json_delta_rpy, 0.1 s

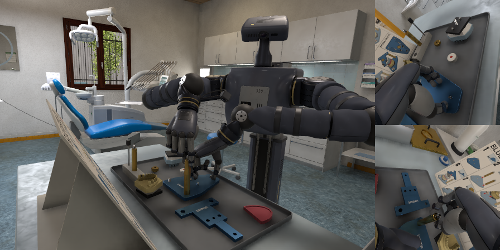R 576 29 115, 0 0 -100, 89 46 0, 0, tips 5 39 124, 26 55 125, 7 45 69, -10 41 62, -21 41 57. L 464 11 32, 0 0 -100, -49 87 0, 40, tips 15 -19 124, 24 -74 125, 6 -75 125, -10 -40 66, -22 -39 59. Camera 1031 389 330, -76 -61 -20, -63 77 3

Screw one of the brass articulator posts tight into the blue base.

{"left": {"grip": 0.46, "index": {"index_x": -1.1, "index_y": 0.1, "index_z": -1.1}}}
